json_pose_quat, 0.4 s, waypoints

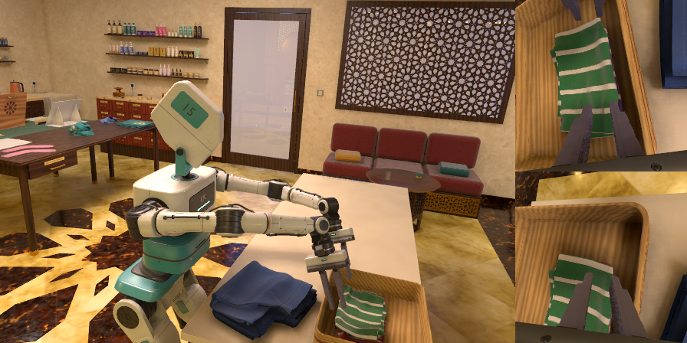R 682 -117 105, 38 -25 -89, -92 1 -39, 26. L 684 56 107, 36 -38 -85, -92 1 -40, 26. Base. Camera 725 -1167 857, -29 91 -30, 95 32 5
{"right": {"position": [0.682, -0.117, 0.105], "rotation": [0.056, -0.667, 0.708, -0.226], "gripper": 0.026}, "left": {"position": [0.684, 0.056, 0.107], "rotation": [0.006, -0.648, 0.711, -0.273], "gripper": 0.026}, "base": [0.000, 0.000, 0.000]}

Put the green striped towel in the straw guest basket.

{"right": {"position": [0.646, -0.117, 0.201], "rotation": [0.049, -0.669, 0.707, -0.222]}, "left": {"position": [0.648, 0.056, 0.202], "rotation": [0.003, -0.650, 0.712, -0.267]}}
